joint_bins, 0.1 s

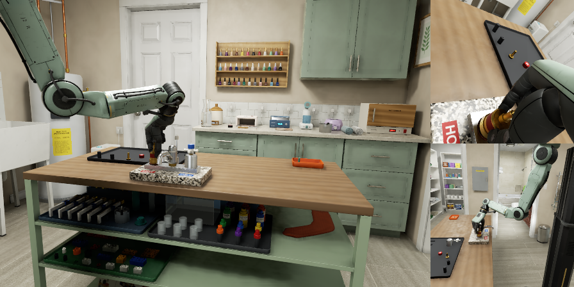R joints 31 14 86 37 -98 -85, 533 -125 915, 0 0 -100, 50 87 0, 15, tips 19 33 148, 20 80 150, 8 53 80, -13 49 71. Torso joints 796. Base. Camera -340 -804 1143, 89 42 -17, 43 -90 2

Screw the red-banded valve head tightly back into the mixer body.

127 117 141 122 145 156 0 128 128 128 128 128 128 128 128 128 128 128 128 128 128 128 128
